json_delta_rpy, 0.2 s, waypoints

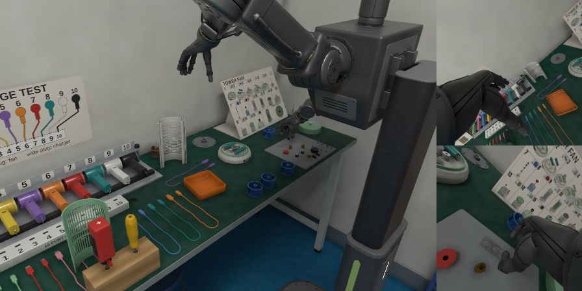R 483 -363 843, 0 0 -100, 100 -3 0, 18, tips 13 18 90, 14 61 91, 5 36 63, -9 34 55, -18 33 50. L 415 254 1286, 0 0 -100, -100 0 0, 81, tips 13 10 103, 18 -89 104, 3 -90 105, -11 -90 102, -24 -88 86. Base. Camera -315 904 1582, 62 -62 -48, -70 -71 2

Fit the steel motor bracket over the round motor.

{"right": {"position": {"x": 0.5, "y": 0.5, "z": -0.1}, "thumb": {"thumb_x": 0.0, "thumb_y": -0.2, "thumb_z": 0.1}, "index": {"index_x": -0.5, "index_y": 0.0, "index_z": 0.1}, "middle": {"middle_x": 0.0, "middle_y": 0.0, "middle_z": 0.1}, "ring": {"ring_x": -0.1, "ring_y": 0.0, "ring_z": 0.1}, "little": {"little_x": 0.7, "little_y": 0.1, "little_z": 0.4}}, "left": {"position": {"x": 0.0, "y": -0.2, "z": 0.1}}, "base": {"forward": 0.0, "left": -0.1, "turn_left": 0.0}}
